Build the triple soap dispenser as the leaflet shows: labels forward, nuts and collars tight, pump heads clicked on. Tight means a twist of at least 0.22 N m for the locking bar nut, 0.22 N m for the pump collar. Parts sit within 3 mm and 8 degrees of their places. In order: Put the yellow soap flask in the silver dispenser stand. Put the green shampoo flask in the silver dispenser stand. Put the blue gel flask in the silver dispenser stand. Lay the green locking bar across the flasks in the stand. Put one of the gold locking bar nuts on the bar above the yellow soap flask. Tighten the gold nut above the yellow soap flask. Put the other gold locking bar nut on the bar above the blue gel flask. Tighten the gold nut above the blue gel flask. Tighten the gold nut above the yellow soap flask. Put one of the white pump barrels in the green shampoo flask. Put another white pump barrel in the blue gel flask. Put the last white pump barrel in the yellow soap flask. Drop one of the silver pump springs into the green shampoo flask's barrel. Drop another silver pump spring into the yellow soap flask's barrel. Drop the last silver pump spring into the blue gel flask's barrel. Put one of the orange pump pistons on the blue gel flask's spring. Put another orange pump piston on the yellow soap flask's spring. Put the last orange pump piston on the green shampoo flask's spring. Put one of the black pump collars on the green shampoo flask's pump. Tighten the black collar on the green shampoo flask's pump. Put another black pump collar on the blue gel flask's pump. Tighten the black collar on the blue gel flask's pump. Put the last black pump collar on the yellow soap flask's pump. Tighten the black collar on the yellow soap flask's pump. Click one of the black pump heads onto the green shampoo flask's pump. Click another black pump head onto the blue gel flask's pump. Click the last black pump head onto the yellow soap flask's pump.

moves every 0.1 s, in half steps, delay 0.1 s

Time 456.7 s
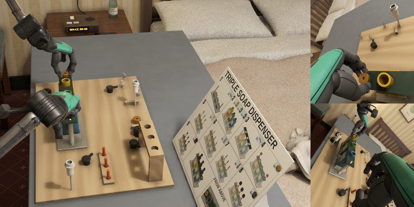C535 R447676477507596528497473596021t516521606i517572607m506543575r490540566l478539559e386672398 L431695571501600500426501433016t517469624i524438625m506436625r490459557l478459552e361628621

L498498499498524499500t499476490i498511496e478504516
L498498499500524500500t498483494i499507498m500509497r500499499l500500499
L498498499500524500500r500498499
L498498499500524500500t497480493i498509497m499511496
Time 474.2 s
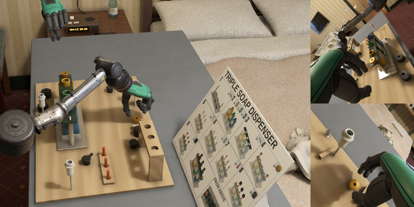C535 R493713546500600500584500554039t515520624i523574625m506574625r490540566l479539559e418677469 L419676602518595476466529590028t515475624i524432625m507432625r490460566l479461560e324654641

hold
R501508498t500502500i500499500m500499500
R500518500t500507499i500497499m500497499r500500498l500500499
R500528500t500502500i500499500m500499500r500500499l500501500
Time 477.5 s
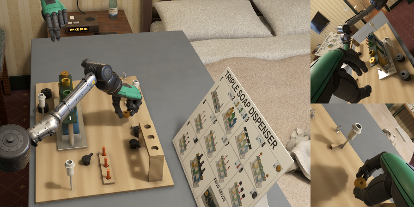C535 R483710539501600500579499562019t515528624i523562626m506562625r490541557l478541552e418680457 L419676602518595476466529590028t515475624i524432625m507432625r490460566l479461560e324655641

R415446443499472502500r500502499
R414448440501474503500e481492418
R414448440501474503500e479486422
R413450442499472502500
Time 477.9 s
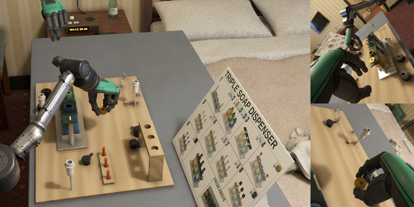C535 R465699527501600500566499575019t515528624i523562626m506562625r490543556l478541551e415680439 L419676602518595476466529589028t515475624i524432625m507432625r490460566l479461560e324654641

R415454443498472504500
R427464449498476504500
R441478458499482502500
R458492472499486502500
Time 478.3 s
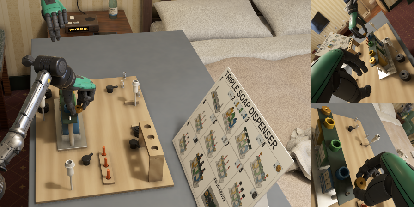C535 R449690516501600500551500586019t515528624i523562626m506562625r490543556l478541551e410678425 L419676602518595476466529590028t515475624i524432625m507432625r490460566l479461560e324655641

R475500483
R490500493501496503500
hold
hold
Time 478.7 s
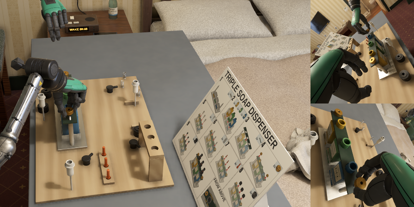C535 R444690512501600500547500588019t515528624i523562626m506562625r490543556l478541551e407678420 L419676602518595476466529590028t515475624i524432625m507432625r490460566l479461560e324655641

R500500500499500502500
R501502498501500503500
R503506499502500505500
R503508499
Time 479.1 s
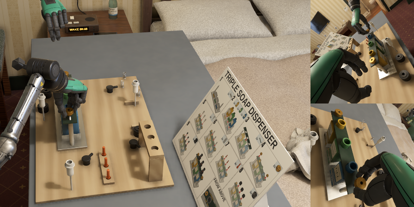C535 R444691512499600501547500588019t515528624i523562626m506562625r490543556l478541551e407678420 L419676602518595476466529590028t515475624i524432625m507432625r490460566l479461560e324655641

R500510500
R500510500
R500508500
R500508500
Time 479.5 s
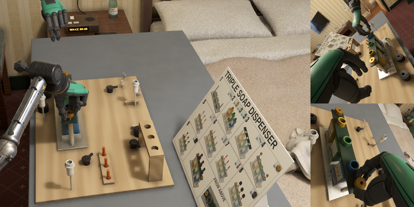C535 R445693512497600501547501588019t515528624i523562626m506562625r490543556l478541551e407679420 L419676602518595476466529590028t515475624i524432625m507432625r490460566l479461560e324655641

R500508500
hold
hold
hold
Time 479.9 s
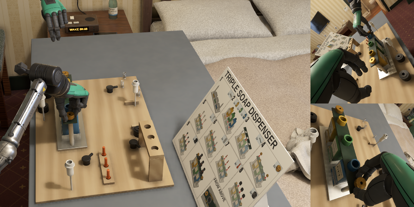C535 R445694512498600501547500588019t515528624i523562626m506562625r490543556l478541551e406680419 L419676602518595476466529590028t515475624i524432625m507432625r490460566l479461560e324655641

hold
R498500499500522500500t500512497i499494498
R500500500500548500500t500513496i499493497m500494498
R500500500500572500500
R500500500500588500500t502513497
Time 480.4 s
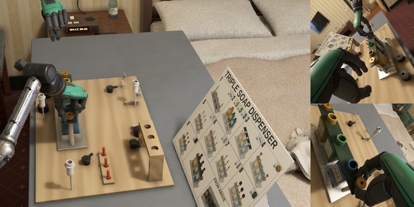C535 R445694513498600501566501575018t514529624i523561625m506563625r490543556l478541551e406679419 L419676602518595476466529590028t515475624i524432625m507432625r490460566l479461560e324655641

R503500499500598500500t503512497i499494498
R503502499500600500500m500492497e535490559
R500500500500600500500e539476568
R500500500499600502500e539446568
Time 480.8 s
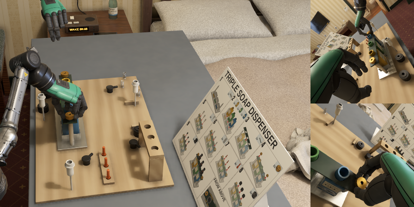C535 R445694513500600503599500515017t515529624i523560625m507563625r490543556l478541551e411678427 L419676602518595476466529590028t515475624i524432625m507432625r490460566l479461560e324655641

R500500500499596502500e534410560
R500500500497592501500e524374555
R498500499497594501500e511360562
R499500497499598502500e498370569
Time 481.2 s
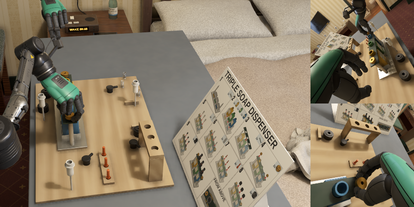C535 R445694513501600502585500448017t515529624i523560624m507563625r490543556l478541551e418661439 L419676602518595476466529590028t515475624i524432625m507432625r490460566l479461560e324655641

R499500497499600502500e491396574
R499500497499600502500e487422574 Le500504500
R497500496499600502500e484440570
R496500498499598502500e478444565
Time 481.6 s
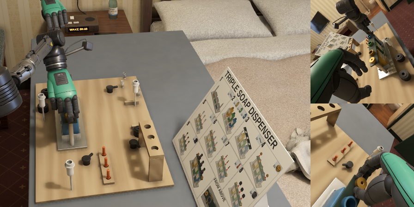C535 R446694512502600501528500404017t515529624i523560624m507563625r490543556l478541551e416638454 L419676602518595476466529590028t515475624i524432625m507432625r490460566l479461560e324655641

R496500498500584500500e478454556
R496500500500566500500i499496499e471450557
R498500499500540500500e471456543
hold
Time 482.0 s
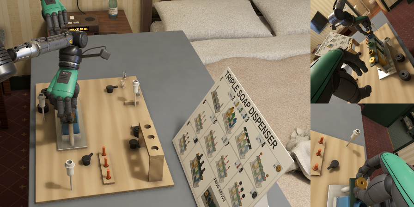C535 R446694512502600499472499404017t515529624i523560625m507562625r490543556l478541551e411627467 L419676602518595476466529590028t515475624i524432625m507432625r490460566l479461560e324655641

Rt501509498i500498500m499495498
hold
Rt501511497i500497499m499494497
hold
Rt502513497i499496499m500493498
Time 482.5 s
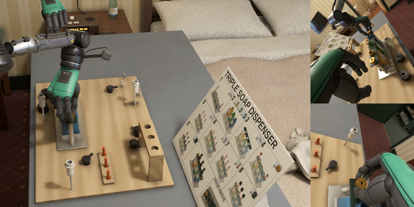C535 R446694512502600499470499405017t515529624i524560625m506562625r490543556l478541551e409624470 L419676602518595476466529590028t515475624i524432625m507432625r490460566l479461560e324655641

Rt501506499i499498500m500496499
Rt500499500i500500501m500499500
Ri500501500m500501500
Rt500498500i500502500m500502500
Rt500498500m500503500
Rt500497500i500503500m500503500
Ri500504500m500503500r500499501l500500501
Rt499500500i500505500r500498504
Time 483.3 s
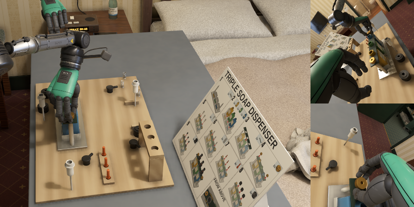C535 R445695512502600499470499405025t516525624i524563625m506566625r490543556l478541551e409624470 L419676602518595476466529590028t515475624i524432625m507432625r490460566l479461560e324655641

Rt500501500r500499503l501498505
Rm500501500r500499506l500499504
R500496500500488500500i500501500r500499505l500499502
R499490502502466501500r500500504l500500502
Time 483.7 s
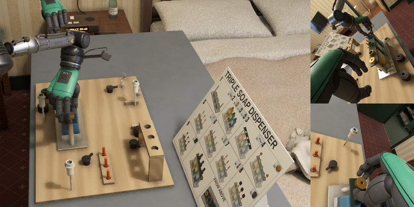C535 R446695512502600499471499404027t515526624i524568626m506568625r490541562l478540556e409624470 L419676602518595476466529590028t515475624i524432625m507432625r490460566l479461560e324655641

R499488502501440503500r500500502
R497490501499416502500r500500502e483470471
R496494503500402500500l500500502e479466458
R497496501500398500500
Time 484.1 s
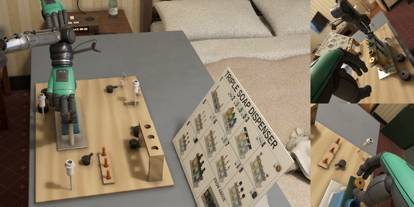C535 R445693512501600500520500402028t515526624i524568626m506568625r490541565l478540557e407620466 L419676602518595476466529590028t515475624i524432625m507432625r490460566l479461560e324655641

R497498501500398500500
R499498502500400500500l501500501e483486424
R498498499500400500500
R498498499498398499500l501499501e497528397
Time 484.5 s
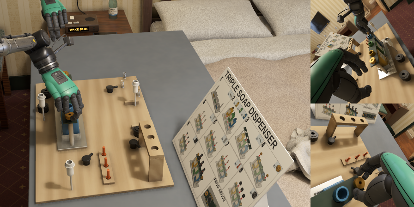C535 R445692513500600501581500442028t515526624i524568626m506568625r490541566l478540559e404616452 L419676602518595476466529590028t515475624i524432625m507432625r490460566l479461560e324655641

R498500499500398500500
R499502497500398500500
R499502497500398500500e479544406
R499500497500398500500
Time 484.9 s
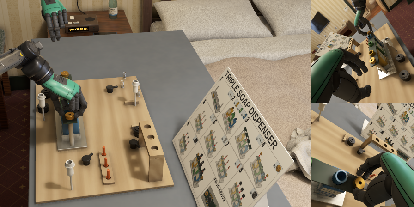C535 R444692513500600500599500514028t515526624i524568626m506568625r490541566l479539560e402623430 L419676602518595476466529590028t515475624i524432625m507432625r490460566l479461560e324655641

R499500497502402501500
R500504496502408501500e489552447
R502506496502414501500
R501508498502428501500
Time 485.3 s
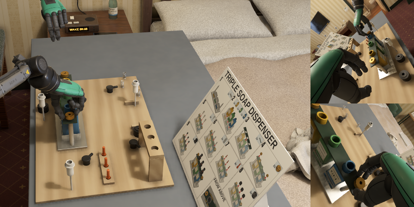C535 R444693512501600499566500575028t515526624i524568626m506568625r490541566l479539560e399633416 L419676602518595476466529590028t515475624i524432625m507432625r490460566l479461560e324655641

R503508499504446502500t500503500i500496500m500496500
R503506499501470503500t500504500i500494500m500495500
Ri500494500m500495500
Rt500503501i500494500
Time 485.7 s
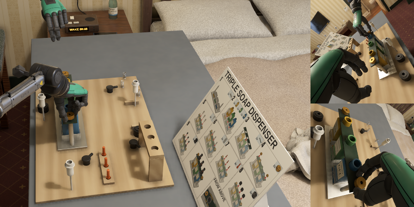C535 R445694512501600500538500592021t515528624i524564626m506565626r490541566l479539560e400640414 L419676602518595476466529590028t515475624i524432625m507432625r490460566l479461560e324655641

R498500499t499499500i500494499m500500499
Rt500503499i500498499m500497499
Rt501509497i499497498m500494498r500500498l500500498
Rt501512497i499496498m500493498r500500497
R498500499500508500500t501509498m500494498l501500497
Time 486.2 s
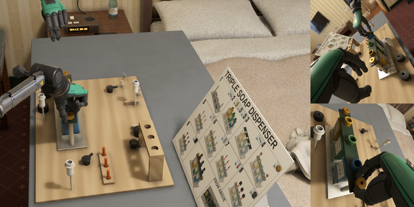C535 R444694512500600500539500592018t515530624i524561625m506564625r490541565l479539559e400640414 L419676602518595476466529590028t515475624i524432625m507432625r490460566l479461560e324655641

R500500500500528500500r500500497e491478500
R500500500500550500500r500500497l501501497
R498500499500572500500t501509498m500493498
R498500499500584500500t501510497i499495499m500493497r500500497l500500498e506474523
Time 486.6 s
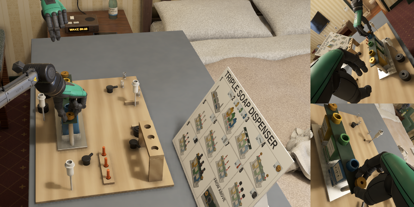C535 R444694512500600500561500579017t515530624i524561625m506564626r490541561l479540555e399636414 L419676602518595476466529590028t515475624i524432625m507432625r490460566l479461560e324655641

R500500500500594500500t502511497i498494499m499492497l500500498
R500500500500600500500i498493498m499491496r500501497l500500498
R500500500500604500500t502511497l500501498
R500500500498604499500t501511497e527456597
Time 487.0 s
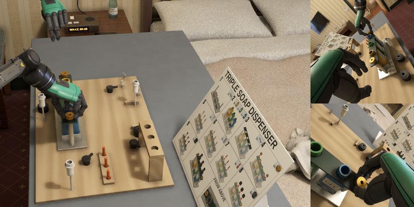C535 R445694513500600501597500522017t516531624i524561626m506564625r490541558l479540553e402630422 L419676602518595476466529590028t515475624i524432625m507432625r490460566l479461560e324654641

R500500500497604501500r499501499l500501499
R500500500499604502500e521474603
R500500500500602500500e516482600
R498498499498602499500m500492498r500501499l500501499e510488595
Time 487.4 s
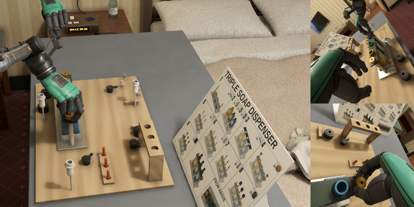C535 R445694513500600501586500449017t516530624i524561625m506564625r490542557l478541552e407623442 L419676602518595476466529590028t515475624i524432625m507432625r490460566l479461560e324655641

R498498499499602502500
R500500500499602502500e513514572
R500500500500602500500
R498498499500600500500 L498498499
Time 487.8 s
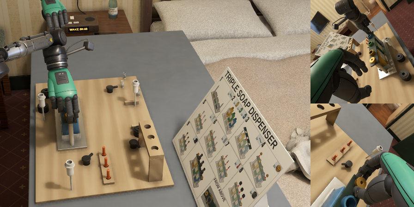C535 R446694512500600500528500404017t516530624i524561625m506564626r490543556l478542551e409623460 L420676602518595476466529590028t515475624i524432625m507432625r490460566l479461560e324655641

R498498499500584500500
R498500499500564500500e500504527
R497498501500538500500e492490520
R497498501
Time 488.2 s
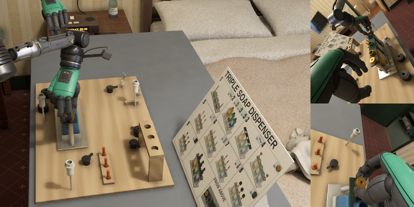C535 R446694512500600499472499404017t516530624i524561625m506563626r490543556l478542551e411627468 L420676602518595476466529590028t515475624i524432625m507432625r490460566l479461560e324654641

R499500502502502501500t500512496i499494498
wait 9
Rt499512497
hold
hold
hold
hold
R500498500500500500500
hold
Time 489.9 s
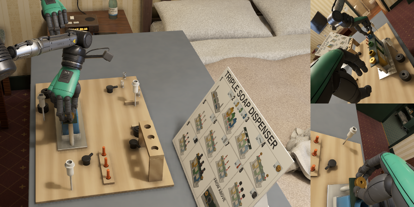C535 R446694512499600500469499405017t516531624i524561625m506564626r490543556l478542551e411626469 L419676602518595476466529590028t515475624i524432625m507432625r490460566l479461560e324654641

hold
hold
R500498500500500500500
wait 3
Rt499511496i499495498
Rt500505498i500497499m500496498
Rt501500500i500501500m500501500
Rt500499500
Rt500499500i500502500m500502500
Rt500498500i500502500m500502500
R498500499t500497500i500503500m500503500
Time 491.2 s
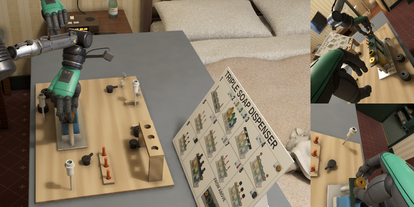C535 R446694512499600499468499405021t516528624i524563625m506566626r490543556l478542551e411626469 L419676602518595476466529590028t515475624i524432625m507432625r490460566l479461560e324654641

Ri500504500m500503500r500500501l500500501
Rt499498500i500504500r500500503l500498504
Rr500499503l500499503
Rm500500499r500498506l501498505
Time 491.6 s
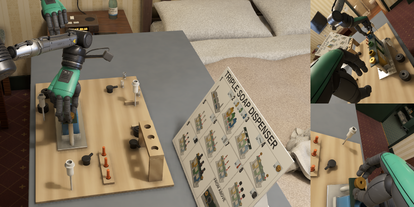C535 R445694512499600499468499405028t515526624i524567625m507569626r490542558l478541553e411626469 L419676602518595476466529590028t515475624i524432625m507432625r490460566l479461560e324654641

R500496500501484498500r500499504l500500503
R499492502501460498500r500500504l500500503
R497490501500434500500r500500502l500500502
R497490501500414500500r500500502e484470469
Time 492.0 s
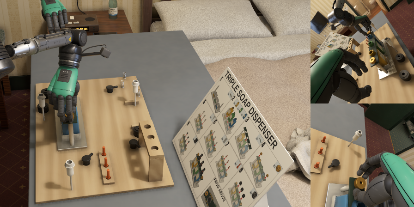C535 R446693512500600500487500401028t515525624i524568625m506569625r490541563l478540557e410625468 L419676602518595476466529590028t515475624i524432625m507432625r490460566l479461560e324654641

R497494501500402500500r500500502e480466456
R497496501500398500500l501500501
R497498501500398500500r500499501
R498500499501398498500r500499501e483488419
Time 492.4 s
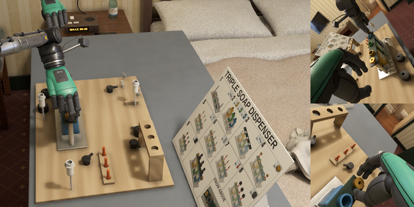C535 R445692513500600500556500417028t515525624i524568625m506569625r490541565l478540559e407619459 L419676602518595476466529590028t515475624i524432625m507432625r490460566l479461560e324655641

R498500499501398498500l500499501
R498498499500398500500e481510405
R498500499500398500500
R499500497500398500500e480534400
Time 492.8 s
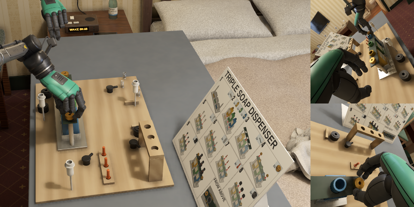C535 R445692513500600500598500478028t515525624i524568625m506569625r490540566l478539560e403619440 L419676602518595476466529589028t515475624i524432625m507432625r490460566l479461560e324654641

R499500497502398501500
R499500497502398501500
R500502496502402501500e483554433
R502504496502408501500
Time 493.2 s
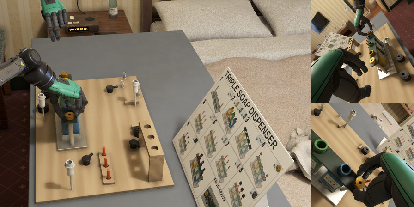C535 R444692513500600499586500551028t515525624i524568625m506569625r490540566l478539560e400628421 L419676602518595476466529590028t515475624i524432625m507432625r490460566l479461560e324654641

R503506499502416501500
R503508499502430501500
R502508496502448501500t500503500i500496500m500496500e507524495
R501504498502472501500t500504500i500495500e504512497
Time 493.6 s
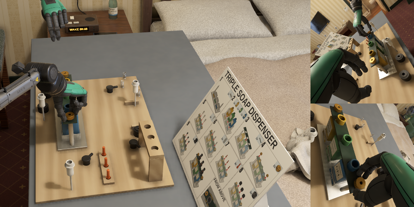C535 R444694512501600500545500589028t515525624i524568625m506569625r490540566l478539560e399637414 L419676602518595476466529590028t515475624i524432625m507432625r490460566l479461560e324655641

Ri500495500m500495500
Rt500503500i500495500m500495500
Rt500503500i500495500m500501500
Rt500499500i500497500m500501500
Rt500504499i499498499m500496499r500500499l501500499
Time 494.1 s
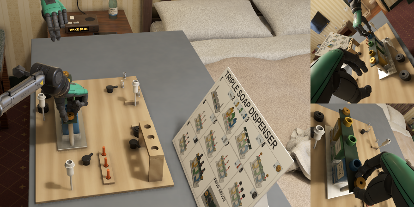C535 R444694512501600501538499593020t515529624i525561626m507566626r490540566l478539560e400639414 L419676602518595476466529590028t515475624i524432625m507432625r490460566l479461560e324655641

Rt501509497i498496498m500493498r500500497l501500497
R499500497500510500500t501508498m499494498
R499500497500530500500t501508498i499495498r500500497l501500497
R501500498500544500500t500508498r500500497l501501497
R500500500500542500500t500510497i499494498m500493497r500500497
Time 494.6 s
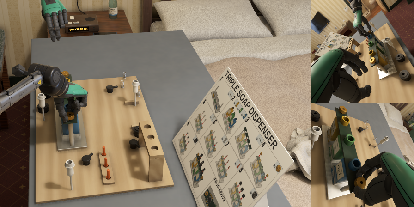C535 R444694512501600501547499589018t515530624i524562625m506564625r490540563l479539557e399638414 L419676602518595476466529590028t515475624i524432625m507432625r490460566l479461560e324655641

R500500500500534500500t501511497i499493498r500500497l500500498e495474509
R501500498500530500500r500500497l500500498
R501498498500528500500l500500498
R500500500500528500500t501512497m500493497r500501498l500501498e507502508
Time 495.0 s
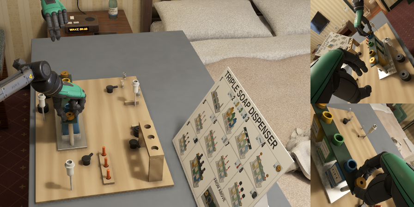C535 R444694512501600501568499573017t515530624i524561625m506564625r490540559l479540554e398633415 L419676602518595476466529590028t515475624i524432625m507432625r490460566l479461560e324654641

R500500500500528500500
R499500497500538500500r500501499l500501499
R498500499497566501500r499501499l500501499
R500500500499590502500
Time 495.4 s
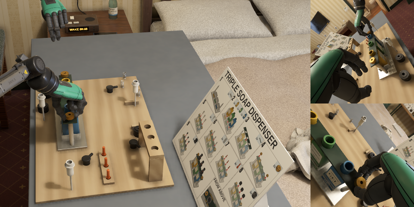C535 R445694512501600501583499555017t515531624i524561625m507564625r490541557l479541552e399632417 L419676602518595476466529590028t515475624i524432625m507432625r490460566l479461560e324654641

R502500501500600500500
R500500500500604500500t501511497m499492497r500502499e525458596
R500500500500604500500
R501500498498604499500e520478600
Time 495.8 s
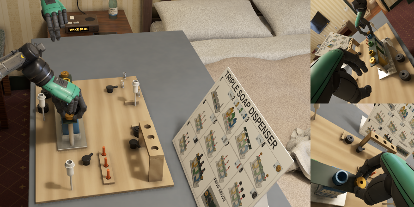C535 R445694513500600501599500489017t515531624i524561625m507565625r490542557l478541551e404624433 L419676602518595476466529590028t515475624i524432625m507432625r490460566l479461560e324654641

R501500498499602502500e515486598
R501500498499602502500e509490592
R501500498500602500500
R501498498500602500500
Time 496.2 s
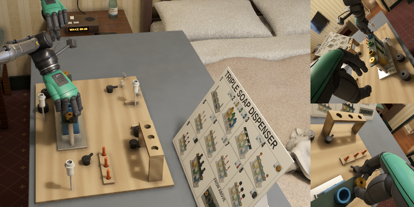C535 R445694513500600500565500424017t515530624i524561625m506564625r490543556l478541551e408620453 L419676602518595476466529590028t515475624i524432625m507432625r490460566l479461560e324654641

R499500497500602500500e515524559
R499500497500596500500
R498498499500580500500
R498498499499558502500e502508523
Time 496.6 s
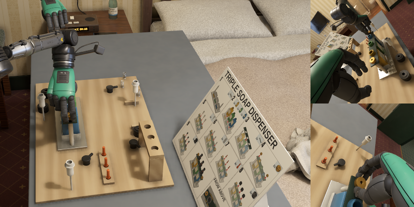C535 R446694512501600500496500400017t515530624i524560625m506564625r490543556l478541551e410625465 L420676602518595476466529590028t515475624i524432625m507432625r490460566l479461560e324654641

R498500499500528500500
R498498499500508500500
hold
hold
